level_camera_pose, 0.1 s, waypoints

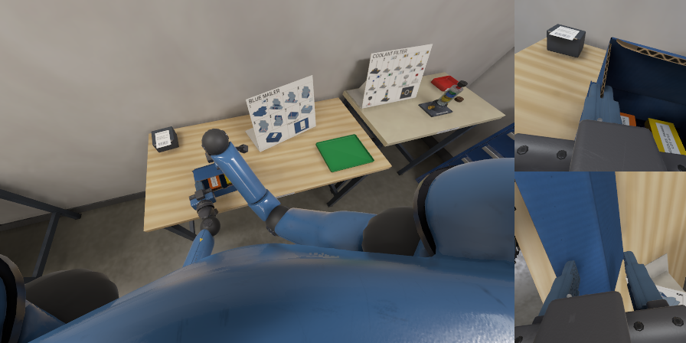R -147 592 390, -12 94 33, -33 -35 88, 55. L -265 693 345, -40 13 91, 91 -4 40, 2. Base. Head -10 60. Camera 826, 0 87 50, 100 0 0
R463648348488594533467465588055 L434673336460513591591496540002 B500500500 E500500

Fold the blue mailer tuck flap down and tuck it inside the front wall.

R463656348491596525466473590056 L434673337460514591591496540000 E501500
